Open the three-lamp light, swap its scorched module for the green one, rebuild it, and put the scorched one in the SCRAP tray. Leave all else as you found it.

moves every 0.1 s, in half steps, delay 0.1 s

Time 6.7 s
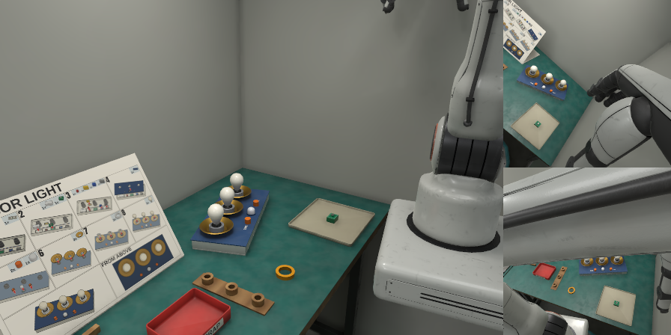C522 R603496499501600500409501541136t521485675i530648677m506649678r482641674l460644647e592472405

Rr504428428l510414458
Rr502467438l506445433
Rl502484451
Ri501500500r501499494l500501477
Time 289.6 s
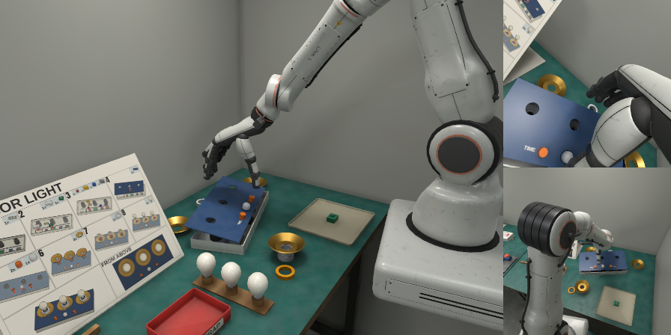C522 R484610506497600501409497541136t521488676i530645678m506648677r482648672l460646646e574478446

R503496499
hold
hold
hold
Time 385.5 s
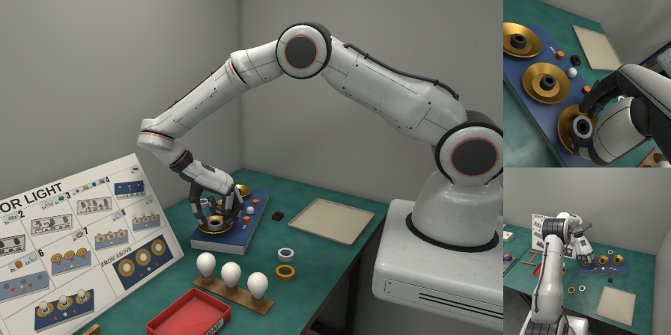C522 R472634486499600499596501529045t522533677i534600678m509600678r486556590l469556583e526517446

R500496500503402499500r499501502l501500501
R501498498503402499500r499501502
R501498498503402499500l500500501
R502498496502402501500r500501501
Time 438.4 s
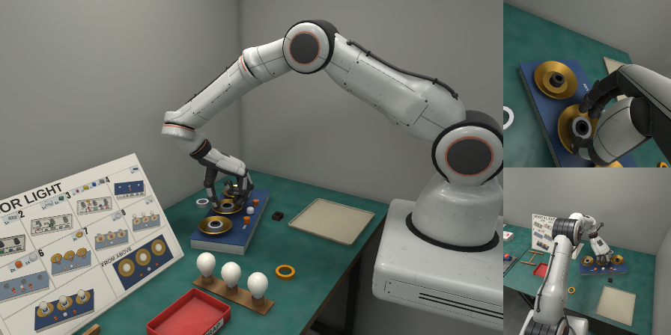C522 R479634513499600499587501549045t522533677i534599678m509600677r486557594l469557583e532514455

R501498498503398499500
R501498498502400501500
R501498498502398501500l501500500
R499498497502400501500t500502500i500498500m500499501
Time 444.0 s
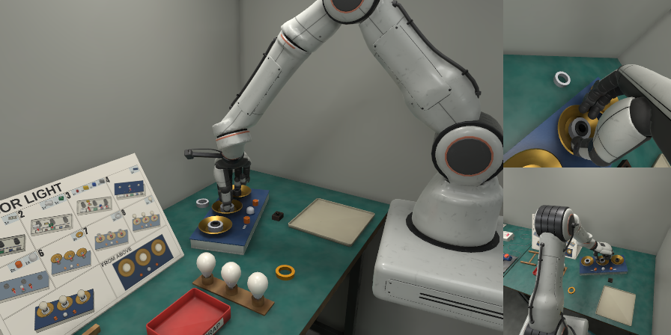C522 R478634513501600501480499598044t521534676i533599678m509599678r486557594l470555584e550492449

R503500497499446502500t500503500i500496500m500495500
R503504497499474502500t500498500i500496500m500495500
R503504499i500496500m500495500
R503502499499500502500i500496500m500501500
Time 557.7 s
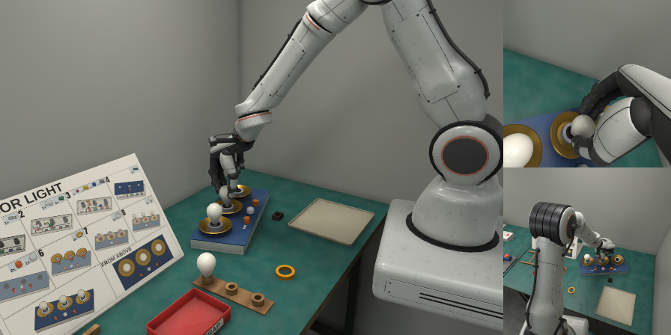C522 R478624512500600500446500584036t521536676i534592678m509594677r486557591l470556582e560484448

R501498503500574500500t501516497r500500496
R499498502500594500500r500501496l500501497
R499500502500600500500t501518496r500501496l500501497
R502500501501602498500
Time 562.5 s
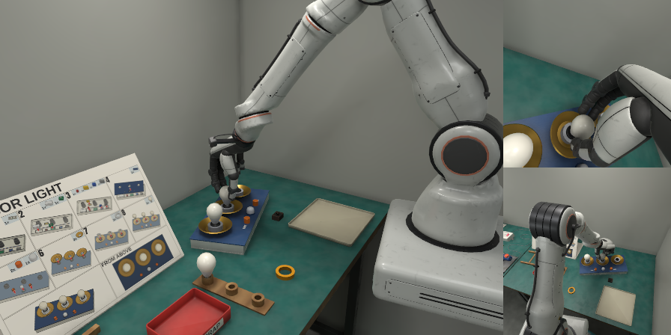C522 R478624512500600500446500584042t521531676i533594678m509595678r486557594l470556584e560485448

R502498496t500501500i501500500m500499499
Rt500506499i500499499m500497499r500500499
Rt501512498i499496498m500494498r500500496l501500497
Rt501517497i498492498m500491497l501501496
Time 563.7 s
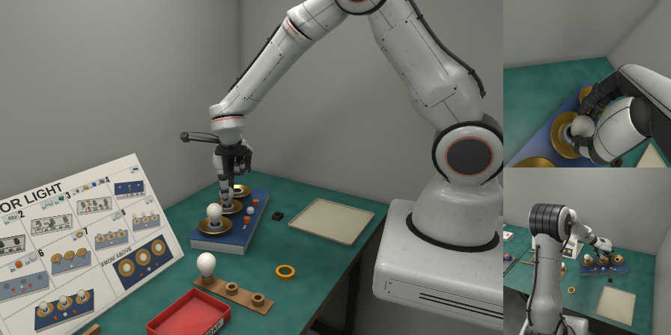C522 R478624513499600500509500600035t521536676i533591678m509593678r486558583l470558575e550490446

R503500499499600497500r500502498
R500498500499598497500
R502500501498600499500
R502500501498600499500r499502499
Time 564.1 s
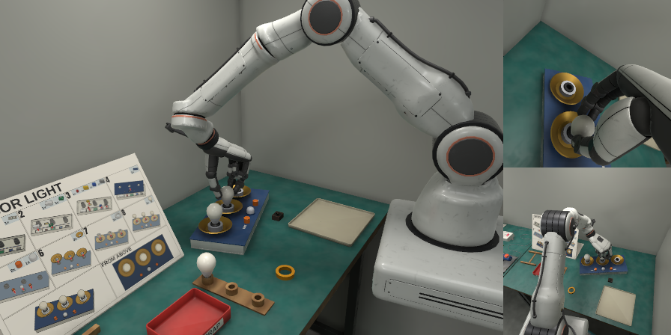C522 R478624513500600501575500566034t521536676i534591678m509593678r486560580l469559573e537504450

R502498501498600499500
R502498501499600502500
R503498499499600502500
R503498499497600501500
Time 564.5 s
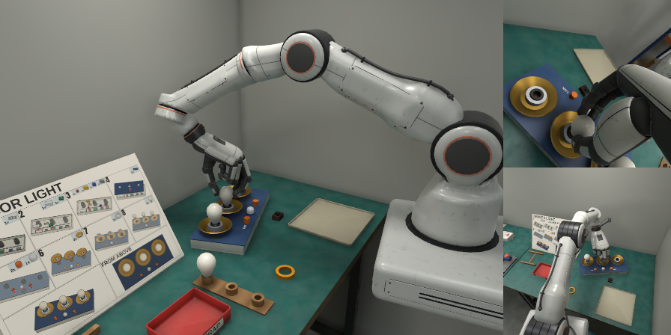C522 R479624513500600501600500496034t521537676i534591678m509594678r485561579l469559572e530523461

R502498501497600501500
R503498499499600502500
R503498499498596504500
R504498500498592504500t501515496
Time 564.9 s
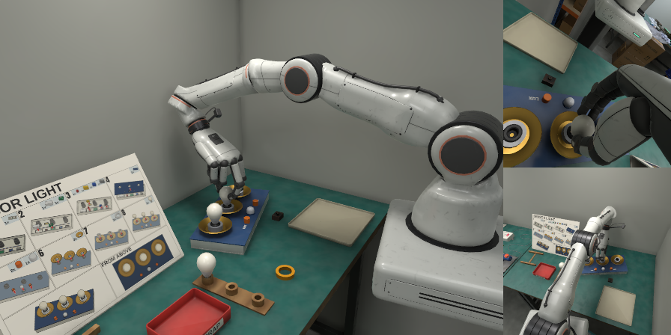C522 R479624513501600501569500428034t522537676i534591678m509593678r485561579l469559572e532534472

R504496500498568504500t500507498i500497499m499495498
R503496499498530504500t501500500i500501500m500501500
Rt501500500
Rt501499500i500502500m500502500
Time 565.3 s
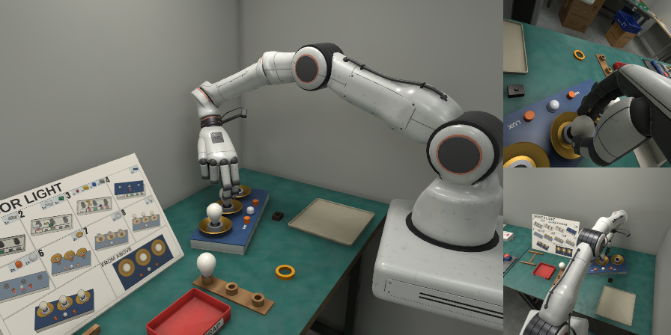C522 R479625513501600500527500404036t521535676i534591678m509594678r485561579l469559572e538529477

R502498501499476502500t500499500i500503500m500502500
R501498503500438500500t500497500i500504500m500503500
R500502500502414501500t500495500i500509500m500507500r500499502l500500504
R498502499503404499500t500497500i500508500r500497509l500499505
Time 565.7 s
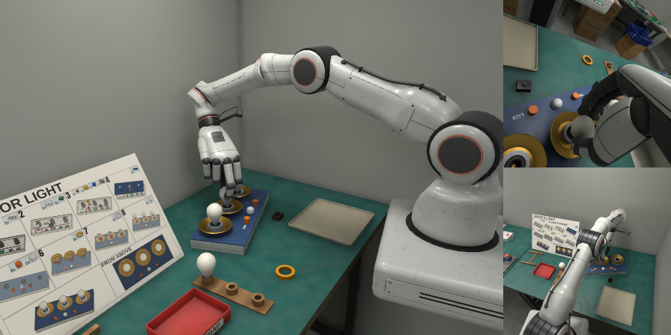C522 R480624513499600500548500412041t522533676i534595678m509597678r485561579l469559572e536532476

R501500498503400499500r500498506l501497508
R499498497502400496500r501496506l501498505
R501496498503400497500m500501500r501498505
R500498500503398497500r500498504l500500502
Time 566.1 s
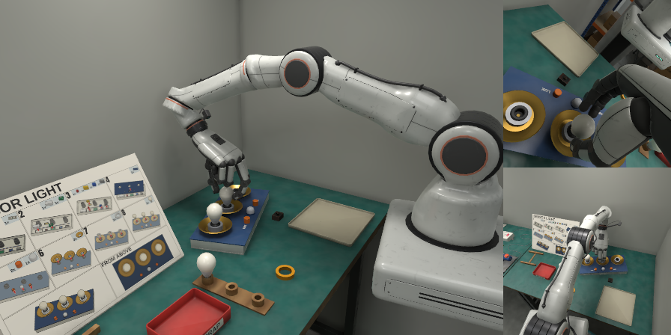C522 R479624513499600499597501476051t521530676i534603678m509603678r486557588l469557580e530525463

R501498498503398499500r500500503l500500502
R499498497503398499500r500501502l500500502
R499496497503398499500r500501502l501500502
R501496498503400499500l501499501
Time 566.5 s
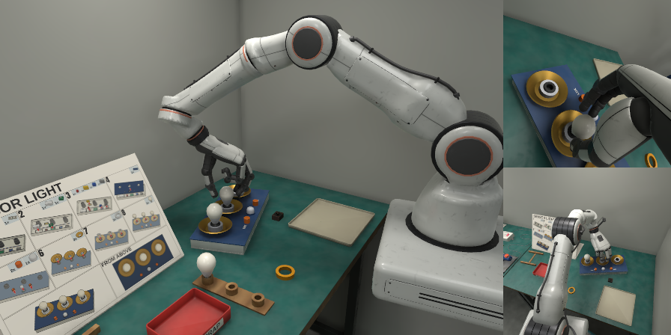C522 R478625513499600499591501542052t521530676i534603678m509603678r486556592l469557582e533511454

R501496498503400499500l501499501
R502496496502400501500r500500501
R502496496502398501500l500499501
R501498498502400501500
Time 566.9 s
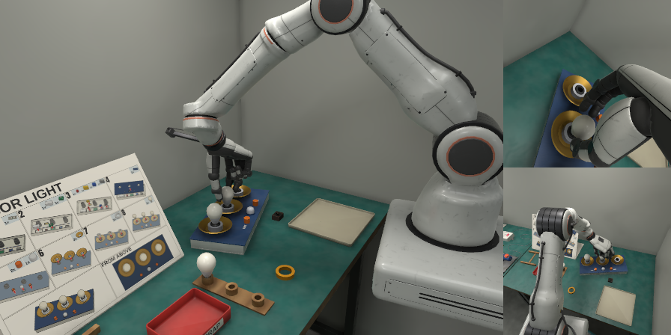C522 R478624513500600499537501593052t521530676i534603678m509603678r486557593l470556584e544495447

R502498496501400503500t500504500i500496500m500495500
R502498494501400503500
R505498493501420503500i500496500m500495500
R504498495499458502500t500498500i500496500m500495500
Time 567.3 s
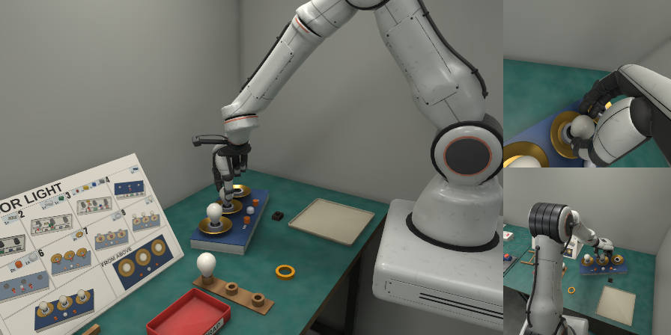C522 R478624513501600500463500593045t522533676i534600678m509600678r486557594l470555585e557486447

Ri500496500m500495500
Ri500496500m500495500
Ri500496500m500500499
Ri500496500m500501499
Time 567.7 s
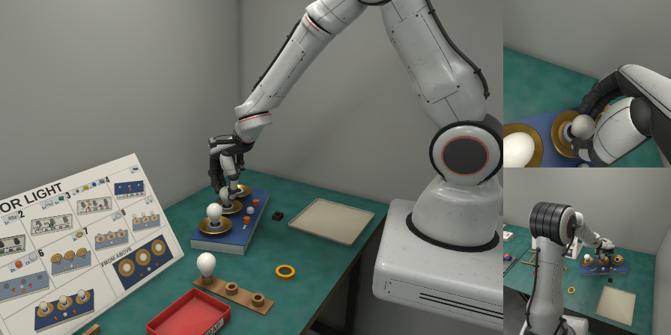C522 R478624512500600500446500584042t522531676i534594678m509595678r486557594l470555585e560485448

Rt500502500i499500500m500498499
Rt500507499i499498499m500494499r500501498l501501498
Rt501513498i499495498m499491498r500500496l501501496
R503498499500522500500t501517497i499492498m499490497r500500496
R502498501500562500500r500500496l501501496
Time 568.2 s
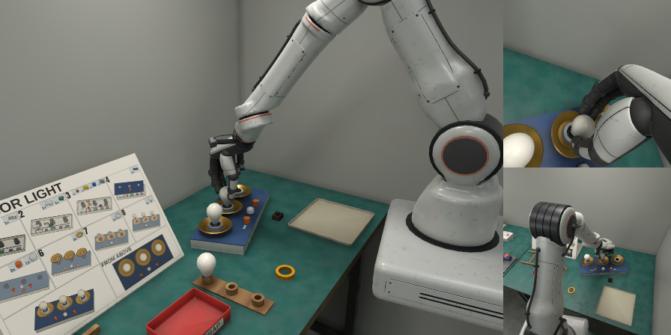C522 R478624512500600500446500584037t522535676i533593677m509594678r486557592l470556583e560485448

R501498503500590500500t501516497i499491498m500490497r500500496l501501497
R500498500500600500500t501517496i499491498m500490497r499500496l501501497
R500498500501600498500r499501496l500500497
R500500500501600498500r500501496l500500497
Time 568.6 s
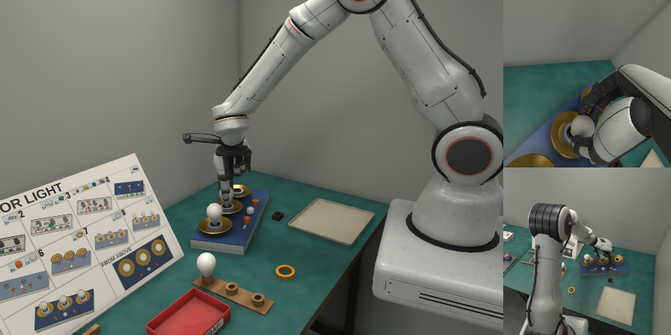C522 R478624513499600500503500600035t522535676i534592677m509592678r486557587l470557578e551489446

R500500500499598497500r500501496l500501497
R503498499498598499500
R502500501498600499500r499501497l500501498
R500500500498600499500
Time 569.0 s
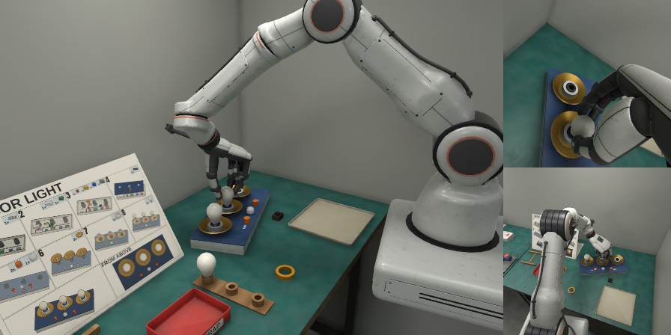C522 R478624513499600501571500570035t521536676i534592678m509592678r486558582l470558574e538503450

R500498500498600499500r500502498l500501498
R502498501497600501500
R503498499497600501500
R503498499499600502500m500489496r499502499
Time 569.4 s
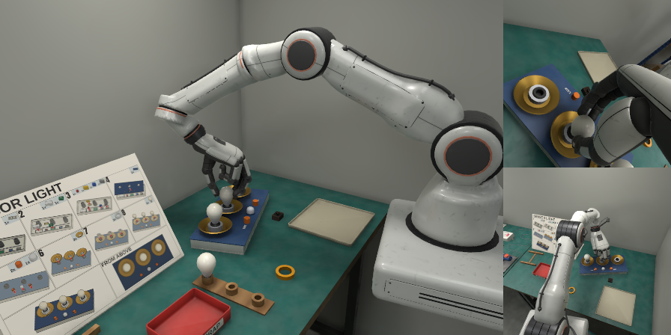C522 R479624513501600501600499502035t520536676i534591678m509593678r486559580l469559572e530522460

R501502498499602502500
R502502496497602503500
R502502496497600503500t506515497i499495499m499487496
R503502499498594504500
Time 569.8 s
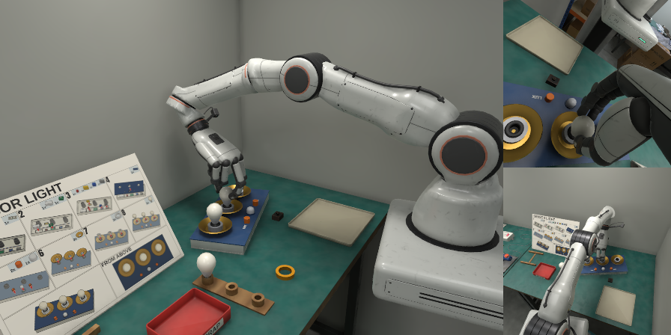C522 R479624513501600501574500432033t517537675i534590677m510593678r485561579l469559572e532534472

R504500500499580502500t507510499i499496499m499494498
R507500503498544504500t503502500i500499500m500501500
R508502506498516504500t504500500i500500499m500505501
R506502502t503500500i500501500m501505501
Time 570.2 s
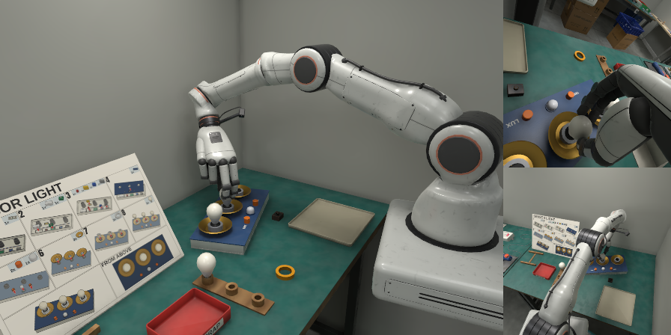C522 R479624512501600501529500404034t513536676i534591678m509590677r485561579l469559572e538529477

R504502502499486502500t501499500i500501500m500503501
R501500503501450503500t501498500i500502500m500503500
R499500502502420501500t502493500i500509500m500509499r500498503l501498503
R498500499503406499500t504493500i500509500m500509499r500499505l500498505
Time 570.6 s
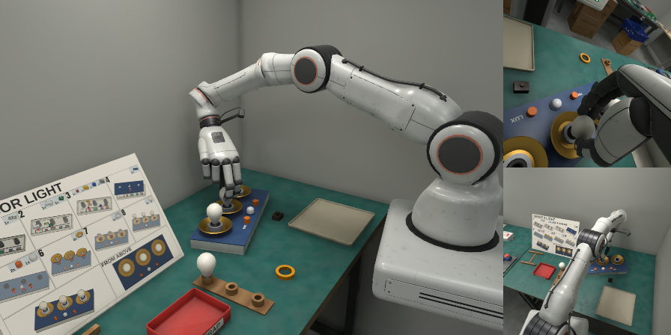C522 R480625513499600500543500410039t516535676i534593678m509597679r485561579l469559572e536531476

R499500497501400498500t504497501i499507501m500506500r501496507l501497508
R501498498502398496500t503501501m500501500r500498508
R500496500503398497500m500499500r500500505l501500504
R499498497503400499500t501501500i500501500r500501505l501500502
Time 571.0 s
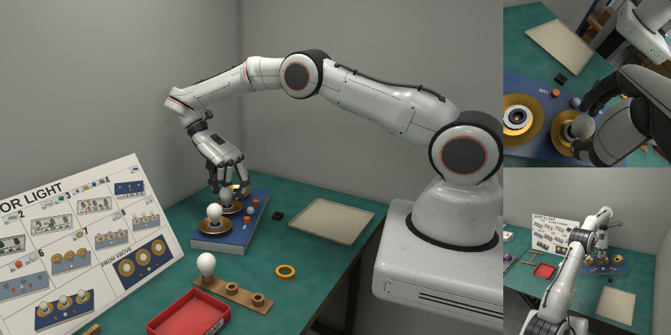C522 R479625513499600499592501462053t520529676i534602678m509605678r486557587l469556580e530530467

R499496497503400499500t501500500r500500503l500500502
R501496498503400499500r500500503l500500502
R500496500503398499500r500499502l500500502
R499496497503400499500
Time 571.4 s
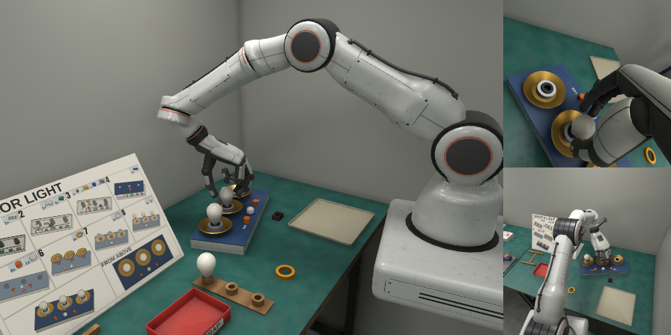C522 R478625513499600499593501537052t521530677i534603678m509604678r486558592l469556583e533513455

R499496497503400499500l501499501
R499496497502400501500
R501496498501402503500
R502496496501402503500
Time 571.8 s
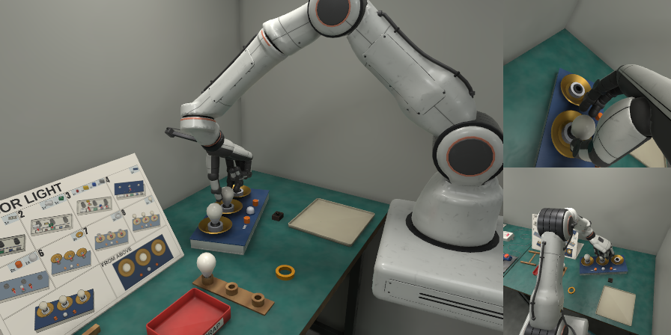C522 R478625513501600499533500594052t521530677i534603678m509604678r486557594l470555584e547493447

R502496496501400503500t500503500i500496500m500497500
R502496496501400503500t500505500i500494500m500495500
R502498494501410503500i500494500m500495500
R504498495499448502500t500504500i500494500m500495500
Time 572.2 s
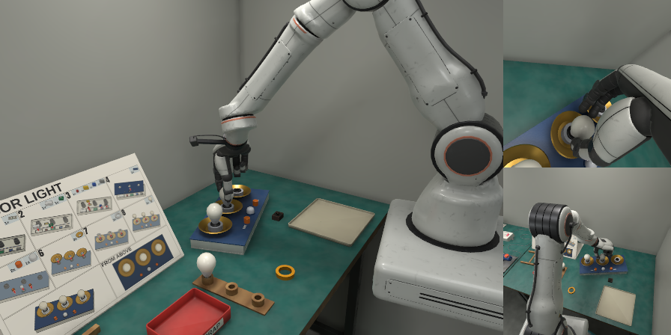C522 R478625513501600500467500594047t521533677i534600678m509601678r486557594l470555584e556486447

Rt500499500i500494500m500495500
Ri500494500m500495500
Ri500498500m500499500
Rt501508499i499496499m500498499r500501499l500500499
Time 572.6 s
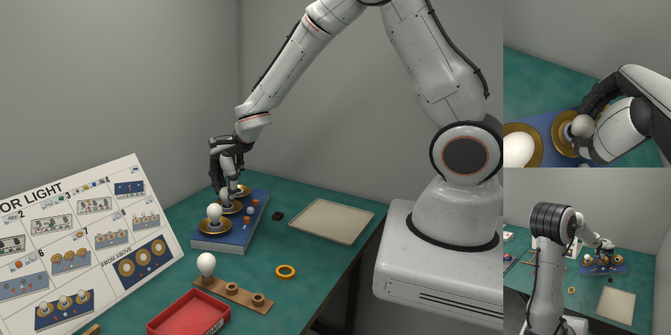C522 R478625512501600500446500584040t521534677i534593679m509595678r486557594l470555584e560485448

Rt501516497i499493498m499495498r500500496l501501497
R501498498502508501500t501514497r500500496l501501496
R501498498502538501500t501513498i499491498m500493498r500500496l501501496
R502498501500566500500m500493498r500500496l501501496
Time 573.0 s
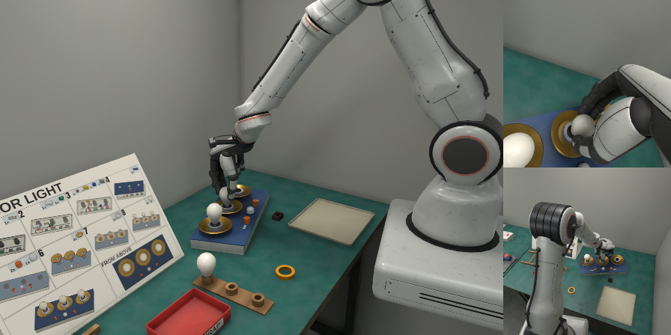C522 R478625512500600500448500586036t521537676i534592678m509595678r486557591l470556581e560485448

R501498503500578500500t503514497m500492497r500500496
R502500501500582500500t506517496m499492497r499501496l500501497
R503500499501584498500t508519495i498492497r499501496l500500497
R501502498499584497500t511520495i498491497r500501496l500501497
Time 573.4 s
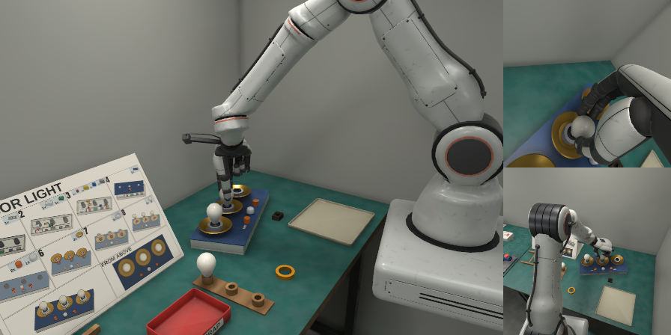C522 R478624513499600500501500600034t515536676i534590678m509593677r486557586l470557577e551489446

R500502500498582499500t512519496m500493498r500501496l500501497
R503504499499574497500
R505504498499546497500m500491497r499502498l500501498
Rt504515496m500489496
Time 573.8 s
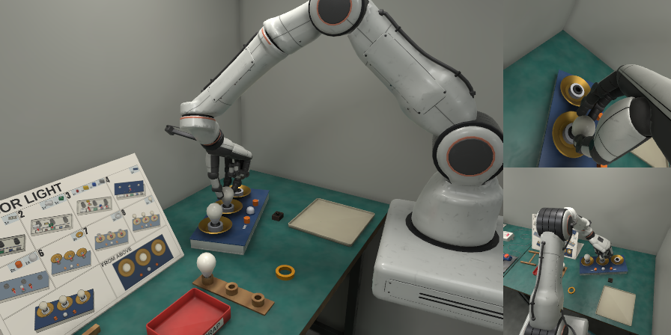C522 R477624513499600501557500582031t522540676i534589678m509595678r486558581l469559573e541499448

hold
Rt502514497m499488496r500502499
Rt501510498i498495499m499492498r500501499
Rt500503499i500499499m500498499r500499500
Rt500499500i500501500m500501500
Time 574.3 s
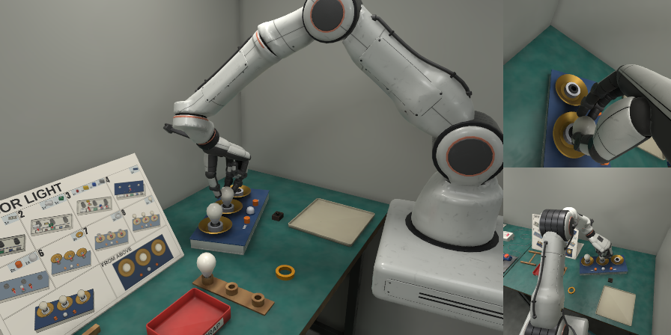C522 R477624513499600501562500578031t523540676i534589678m509596678r486560579l469559572e539501449

R508506497t500499500i500501500m500501500
Rt499498500i499501500m500502500
Rt499498500i499501500m500503500
Rt499494500i500507500m500506500r500499502l500499502
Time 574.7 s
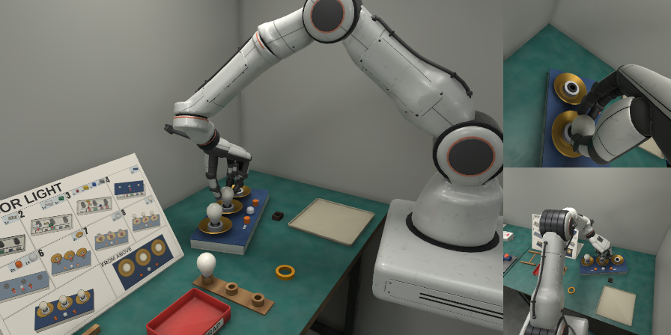C522 R478624513500600500563500578037t524537676i535593678m509598678r486559580l469559572e539501449

Rt498489500i499514500m500508500r500499505l501496504
R503498499i499513500m500505500l501497507
Rt499496500i499506500r500499509l501499504
R502496501l501500503
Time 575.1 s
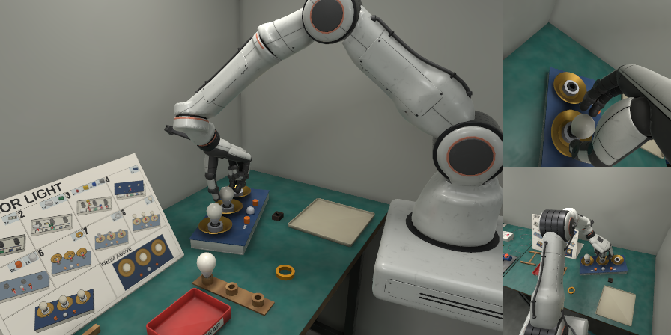C522 R478625513500600500563500578058t522527676i534606678m509605678r486558585l469556578e539501449

R502476501i500498500r500499506l501500502
R501450498r500500503l500500502
R501442472500496500500r500500503l500500502
R499452439500490500500l500500502
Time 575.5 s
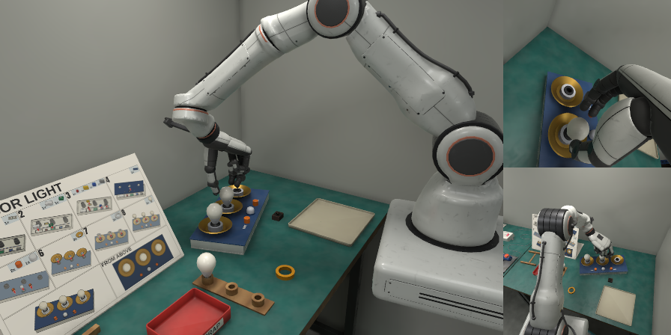C522 R478618512500600500563500578056t522527676i533605678m509605678r486557592l469556581e541499448

R497470412500484500500l501500502
R497488397500482500500l501500503
R498498389500480500500
R498500391498478499500
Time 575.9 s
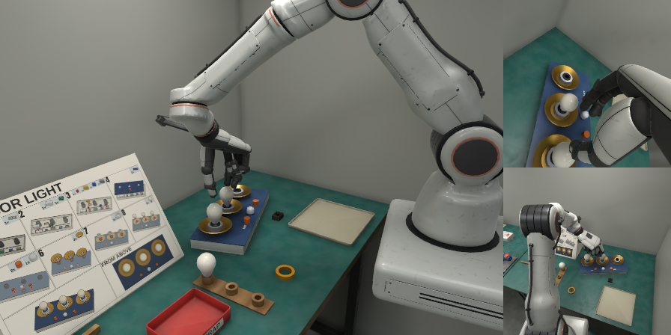C522 R477613492499600501553500585056t522527676i533605678m509605678r486557594l470556584e546491438

R496498390498476499500
R498498391498476499500
R498500391498476499500
R497500393498478499500
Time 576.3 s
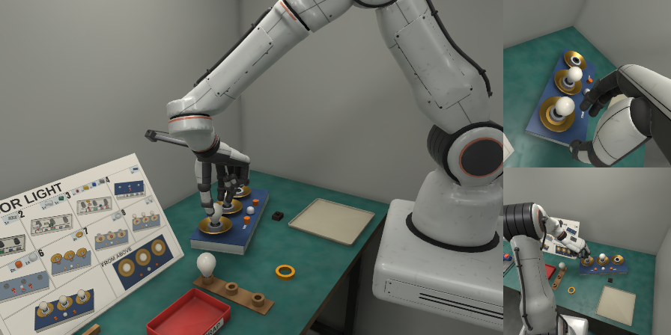C522 R476613468500600501536499593056t522527676i533605678m509605678r486557594l470556584e551486427

R496504394498480499500
R496508399497482501500
R497518414496484500500
R500526433496488498500
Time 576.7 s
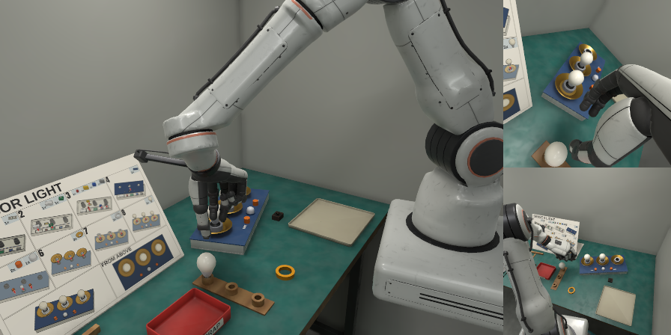C522 R475614445500600501522499598056t522527676i533605678m509605678r486557594l470556584e553484418

R500530459498492499500
R500530478497494501500
R502520494
R502506501
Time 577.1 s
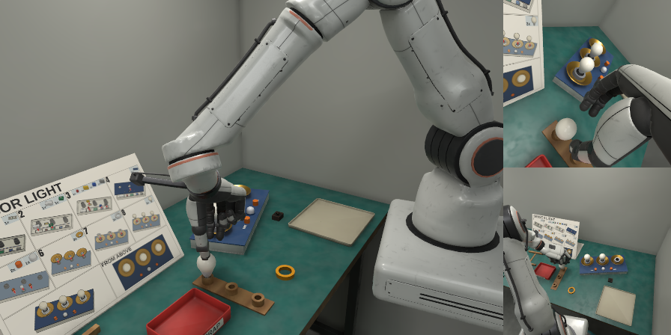C522 R474621436500600501516499599056t522527676i533605678m509605678r486557594l470556584e550487414

hold
hold
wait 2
R503498503
hold
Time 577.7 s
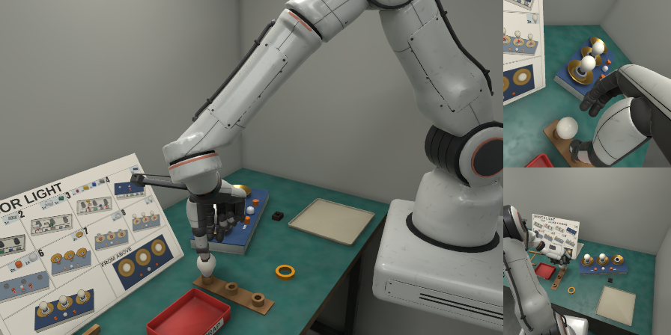C522 R474621436500600500516500599056t522527676i533605678m509605678r486557594l470556584e550487414

hold
hold
R493510506
R484522507
R484530507
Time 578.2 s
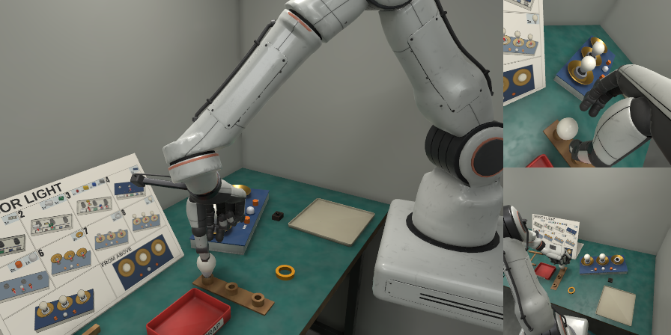C522 R474622437500600500516500599056t522527676i533605678m509605678r486557594l470556584e549487414

R490530504
R497528503
R502526501
R502520501
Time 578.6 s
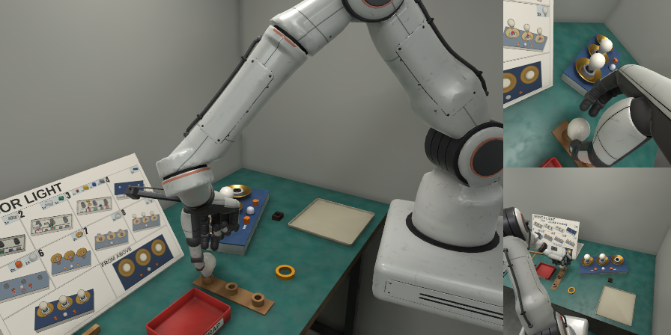C522 R471629438500600500516500599056t522527676i533605678m509605678r486557594l470556584e543492414

R504516502
R504508502
hold
hold
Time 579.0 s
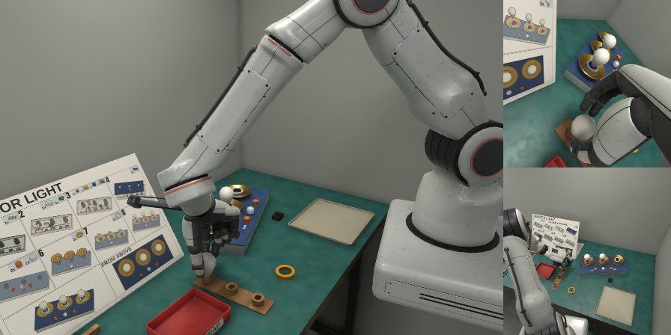C522 R471633438500600500516500599056t522527676i533605678m509605678r486557594l470556584e541493413

Rt499502500i500498500m500497500
Rt499504500i500495500m500495500
Rm500495500
Rt500503501i500495500m500495500
Rt500503500i500495500m500495500
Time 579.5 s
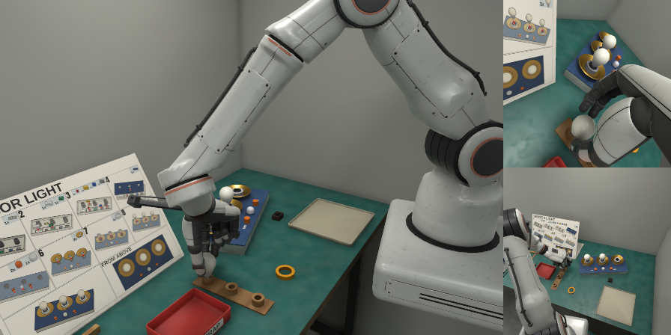C522 R471633438500600500516500599049t521531676i533600678m509601678r486557594l470556584e542493413

Rt500504500i500495500m500495500
Rt500505500i500495500m500495500
Ri500495500m500495500
Rt500499500i500495500m499500500
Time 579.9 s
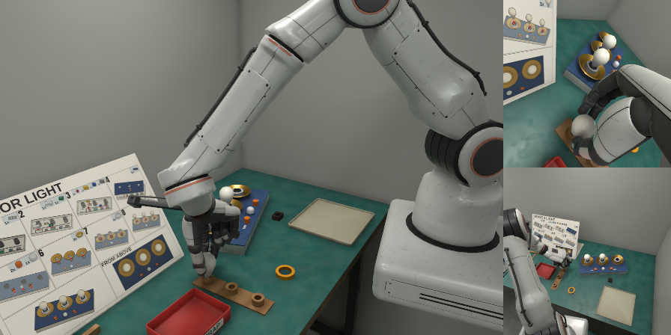C522 R471633438500600500516500599039t521534677i533594678m509595678r486557594l470556584e542493413

Rt500502500i500499500m500499500
Rt501510498i500498499m500496498r500500498l500500499
Rt501518496i499495498m500492497r500500496l500500496
Rt501515497r500500496l501501496
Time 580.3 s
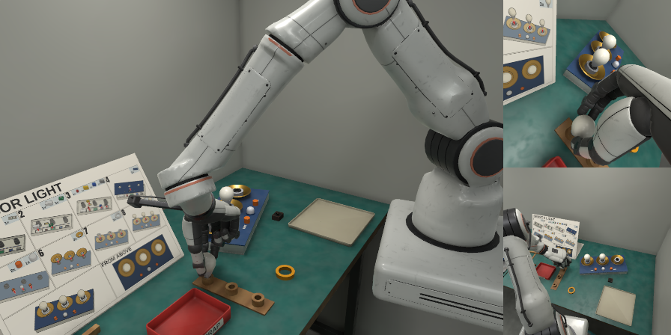C522 R471633438500600500516500599038t521534677i534592678m509594678r486557594l470556584e542493413

Rt501514497r500500496l501501496
Rt501514497i499494499r500500496l501501496
Rt501515497r500500496
Rm499492498r500501496l500501497
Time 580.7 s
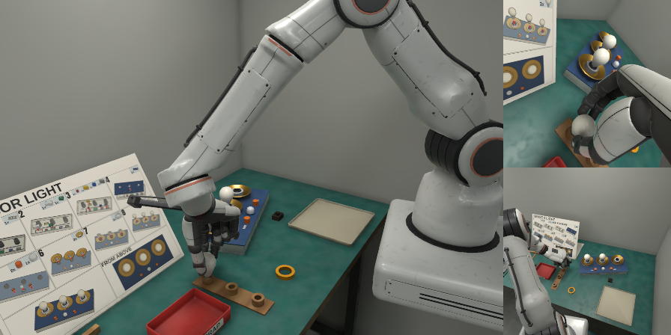C522 R471633438500600500516500599036t521536677i533592678m509594678r486557588l470557579e542493413

R502496501t501516496i499493498r500501496l500501497
R502490501m500491497r499501496l500501497
R502480501r499501496l500501497
R504472502
